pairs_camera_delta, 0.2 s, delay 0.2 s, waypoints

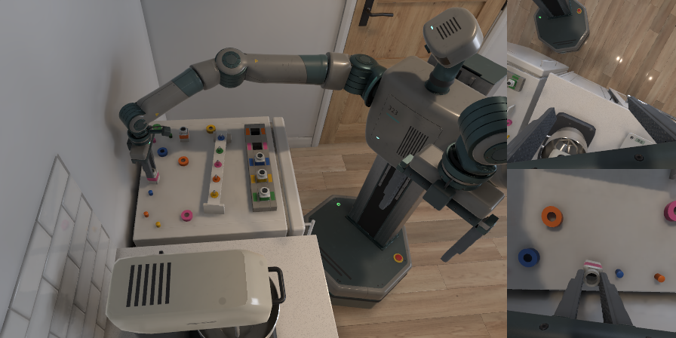R -364 6 1279, -3 61 79, -3 79 -61, 27. L 303 108 673, -3 61 79, 64 62 -45, 128. Base. Camera 1940, 3 -61 -79

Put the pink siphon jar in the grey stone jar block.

R: position x=+3 y=-10 z=-10 rotation rx=+0.0 ry=-0.4 rz=-0.3 grip=-10 | L: position x=+0 y=+0 z=+0 rotation rx=+0.0 ry=-0.1 rz=+0.0 | base forward=+0 left=+0 turn_left=+0.0
